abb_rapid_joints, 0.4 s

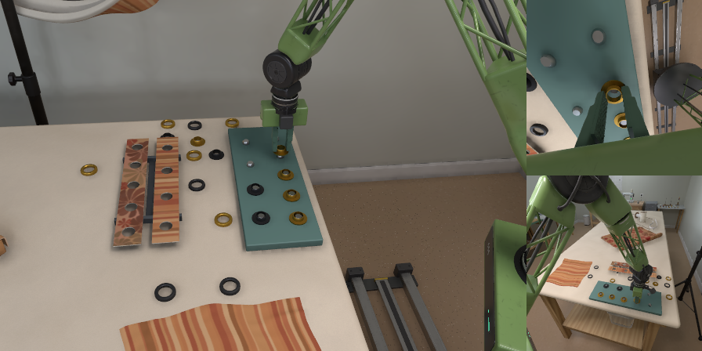R joints 15 35 118 0 27 48, 720 -175 43, 0 0 -100, -89 -46 0, 25. Torso joints 666. Base. Camera 436 830 784, 24 -74 -62, -94 -34 4
MoveAbsJ [14.8,35.0,118.3,-0.2,26.7,47.8], vmax, fine, tool0;
g_MoveTo 24.7;
Set_torso [665.8];
Set_base [0.0,0.0,0.0];

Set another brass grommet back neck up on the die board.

MoveAbsJ [14.7,35.4,118.5,-0.2,26.2,47.9], vmax, fine, tool0;
g_MoveTo 15.0;
Set_base [0.0,0.1,0.0];
